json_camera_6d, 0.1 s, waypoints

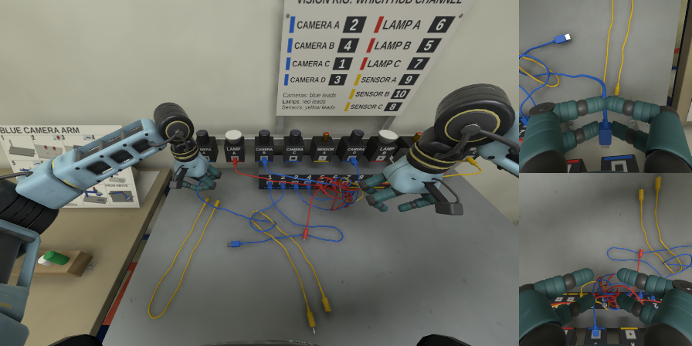R 287 73 396, 1 68 73, -100 1 0, 25, tips 19 -21 109, 19 21 109, -19 21 109, -19 -21 109. L -177 43 526, 1 66 75, -99 -10 11, 0, tips 18 6 107, 19 -6 106, -19 -13 108, -19 12 108. Base. Head 0 47. Camera 573, 0 -68 -73
{"right": {"position": [0.287, 0.073, 0.396], "rotation": [0.002, 0.730, -0.683, -1.000, 0.006, 0.003], "gripper": 0.025, "thumb": [0.019, -0.021, 0.109], "index": [0.019, 0.021, 0.109], "middle": [-0.019, 0.021, 0.109], "ring": [-0.019, -0.021, 0.109]}, "left": {"position": [-0.177, 0.043, 0.526], "rotation": [-0.148, 0.741, -0.655, -0.989, -0.105, 0.105], "gripper": 0.000, "thumb": [0.018, 0.006, 0.107], "index": [0.019, -0.006, 0.106], "middle": [-0.019, -0.013, 0.108], "ring": [-0.019, 0.012, 0.108]}, "base": [0.000, 0.000, 0.000], "head": [0.000, 0.815]}

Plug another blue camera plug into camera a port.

{"right": {"position": [0.287, 0.073, 0.397], "rotation": [0.002, 0.730, -0.684, -1.000, 0.006, 0.003], "gripper": 0.026, "thumb": [0.019, -0.021, 0.109], "index": [0.019, 0.021, 0.109], "middle": [-0.019, 0.022, 0.109], "ring": [-0.019, -0.021, 0.109]}, "left": {"position": [-0.184, 0.026, 0.552], "rotation": [-0.001, 0.753, -0.658, -1.000, -0.004, -0.003], "gripper": 0.001, "thumb": [0.019, -0.004, 0.098], "index": [0.019, 0.009, 0.093], "middle": [-0.019, 0.005, 0.093], "ring": [-0.019, -0.004, 0.094]}, "base": [0.000, 0.000, 0.000], "head": [0.005, 0.814]}
